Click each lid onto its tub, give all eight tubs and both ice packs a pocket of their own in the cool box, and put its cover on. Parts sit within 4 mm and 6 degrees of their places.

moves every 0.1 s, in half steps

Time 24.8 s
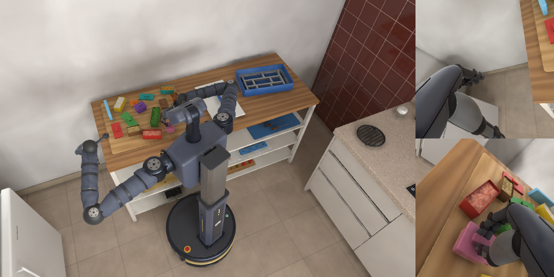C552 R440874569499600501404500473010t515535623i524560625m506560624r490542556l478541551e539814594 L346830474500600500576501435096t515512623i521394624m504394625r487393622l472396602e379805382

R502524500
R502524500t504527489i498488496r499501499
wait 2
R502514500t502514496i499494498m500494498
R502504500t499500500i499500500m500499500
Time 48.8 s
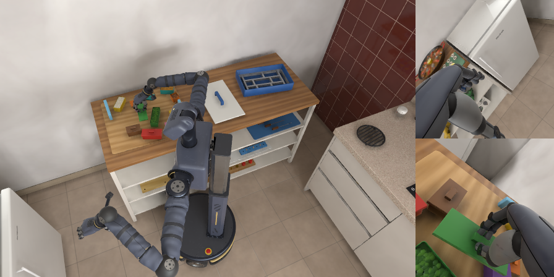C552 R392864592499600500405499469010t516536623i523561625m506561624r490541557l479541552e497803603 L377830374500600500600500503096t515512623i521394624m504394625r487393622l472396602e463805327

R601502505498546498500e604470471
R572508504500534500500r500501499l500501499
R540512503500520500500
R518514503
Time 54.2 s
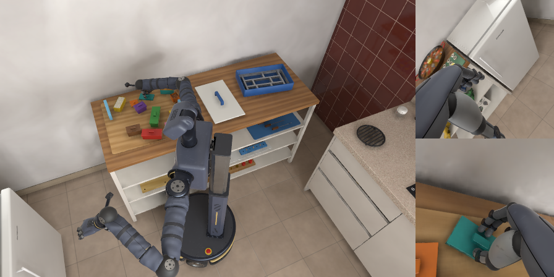C552 R390883646500600500510500600028t515525624i524569626m506568625r490541566l479539560e464815602 L377830373500600500600500503096t515512623i521394624m504394625r487393622l472396602e464804327

R500504500
Ri499499499
Rt500504500i500494500m500496500
R500504500500500500500t500512500i500488500m500489500
Rt501511498i499496499m500495498r500500498l500500499
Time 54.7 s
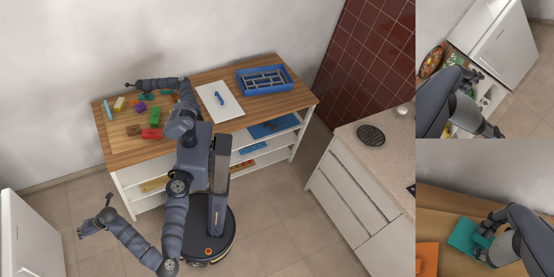C552 R390883646500600500510500600016t515530625i524562626m506562626r490541566l479539560e464815602 L377830373500600500600500503096t515512623i521394624m504394625r487393622l472396602e464804327

Rt502523492i498490496m500490495r500500497l501500497
R502502502t503527488i498487495m499488494r500500497
R502484500t503524490r500500497l501501497
R502460500m499488495r500500497
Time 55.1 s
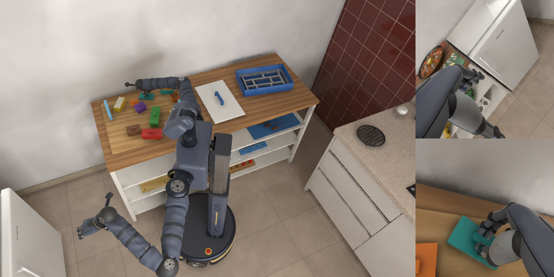C552 R390881646500600500510500600010t515536623i524561625m506561624r490541562l479540556e465814602 L377830373500600500600500503096t515512623i521394624m504394625r487393622l472396602e464804327

R504424501i498487495r500500497l500500498
R513404504m500488495r500500497l500500498
R540428515500496500500
R572466528500494500500r500501497l500501498
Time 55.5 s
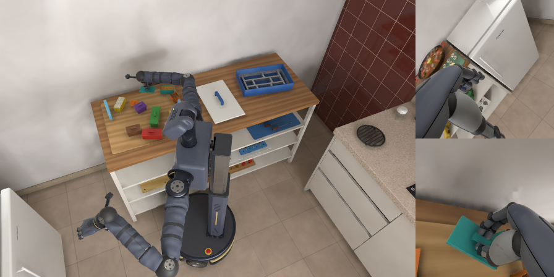C552 R396865648500600500508500600010t515535623i524561625m506561624r490541559l479540554e471810603 L376830373500600500600500503096t515512623i521394624m504394625r487393622l472396602e464804327

R602490542500494500500
R622498549500492500500
R618500546498492500500r500501498l500501498e602476495
R601502539500494500500e585484490
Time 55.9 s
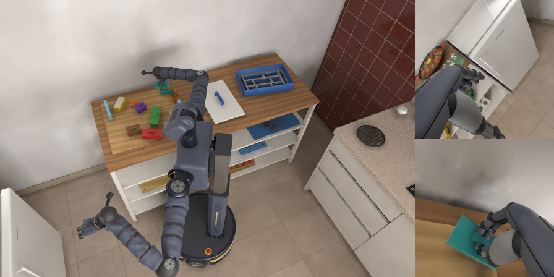C552 R421865658500600500503500600010t515535623i524561625m506561624r490542557l478541551e493804603 L377830374500600500600500503096t515512623i521394624m504394625r487393622l472396602e463804327

R565508525500496500500e552492493
R532514514
R511512506
hold
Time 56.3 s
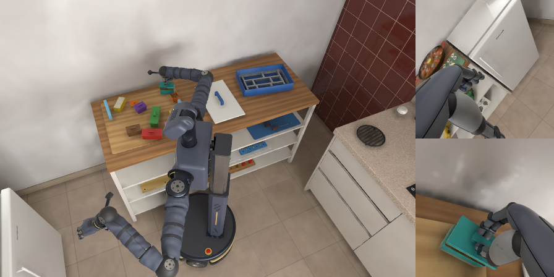C552 R427867661500600500501500600010t515535623i524561625m506561624r490542556l478541551e500803602 L377830373500600500600500503096t515512623i521394624m504394625r487393622l472396602e463804327

hold
hold
hold
R498518498
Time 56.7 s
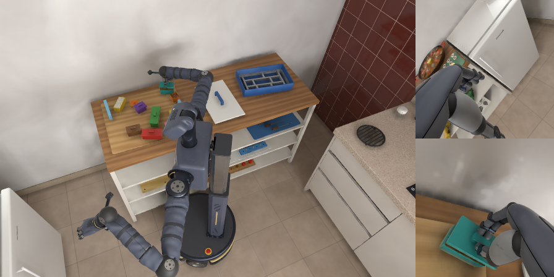C552 R427867661500600500502500600010t515535623i524561625m506561624r490542556l478541551e500803602 L377830373500600500600500503096t515512623i521394624m504394625r487393622l472396602e463804327

R498534498502500500500
R498532498
R500522498
R500518500
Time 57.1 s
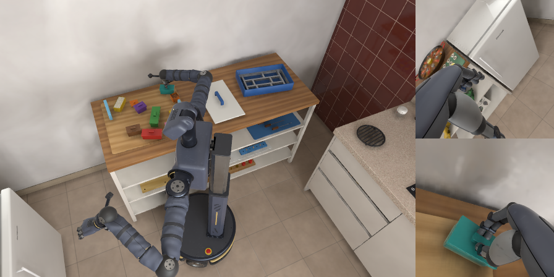C552 R427873660500600501501499600010t515535623i524561625m506561624r490542556l478541551e499803602 L377830373500600500600500503096t515512623i521394624m504394625r487393622l472396602e463804327

R500520500
R500528500
R500540500
R502542500
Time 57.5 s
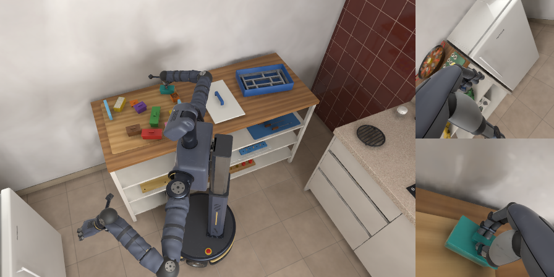C552 R427874660499600502502498600010t515536623i524561625m506561624r490542556l478541551e498803603 L377830372499600500600500503096t515512623i521394624m504394625r487393622l472396602e463804327

hold
R500540502496500497500
hold
R500538502t502518493i498491497m499491496r499501500
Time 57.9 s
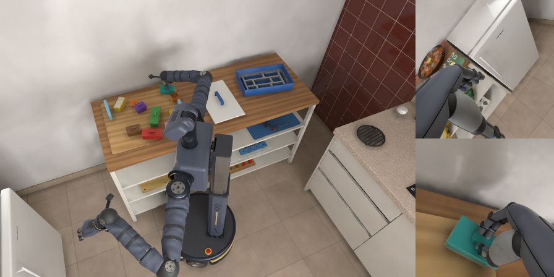C552 R427874660498600502502498600010t515536623i524561625m506561624r490542556l478541551e498803603 L377831372500600500600500503096t515512623i521394624m504394625r487393622l472396602e463804327

R500522502t501506498i499497499m500497499r500501500
R500506502t500499500i500501500m500501500r500499500
R500498502t500497500i500502500m500502500r500499500
R500492500t500497500i501504500m500503500
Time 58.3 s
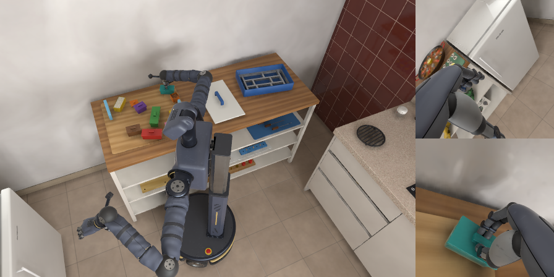C552 R427874660499600501502499600015t515533623i523563625m506563624r490542556l478541551e498803602 L377830374500600500600500503096t515512623i521394624m504394625r487393622l472396602e463804327

R498478498t500497500i501505500m500504500
R491466494500498500500t500494501m500504501r500500503l500500503
R468466482500494500500i500502501r500499503l500499503
R444474470500488500500t500496501r500499507l501498505
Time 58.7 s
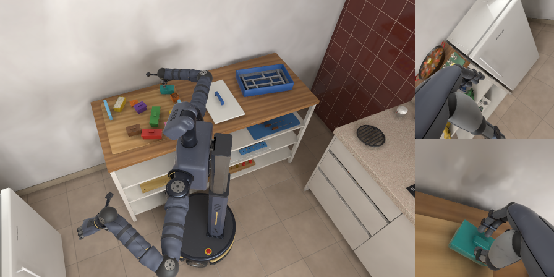C552 R422868658499600501498499600025t515528624i524568625m506567625r490541559l478541554e498803602 L377830373500600500600500503096t515512623i521394624m504394625r487393622l472396602e463804327

R414488455500482498500t500498501m500501500l500499503
R392496443500476498500t500498501i499501500
R381500437500474500500r500500502l500500502
R381500435500474500500r500500502
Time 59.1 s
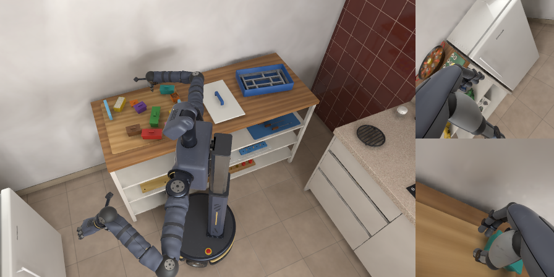C552 R399867645500600501481499598028t514525625i523568625m506568625r490541564l478540557e485806604 L376830373500600500600500503096t515512623i521394624m504394625r487393622l472396602e463804327

R381500435500474500500
R385500438500474500500r500500501l500500502e412512495
R396502444500478500500
R413504453500482502500l501500501
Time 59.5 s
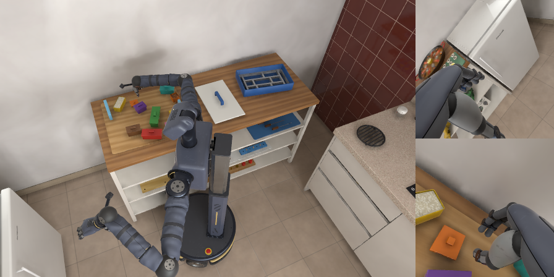C552 R378867634500600501465499594028t514525625i523569625m506568625r490541566l478540559e467810603 L377830373500600500600500503096t515512623i521394624m504394625r487393622l472396602e463804327

R445514468500488500500l501499501
R472516485500494500500
R490512496
R500504500500498502500
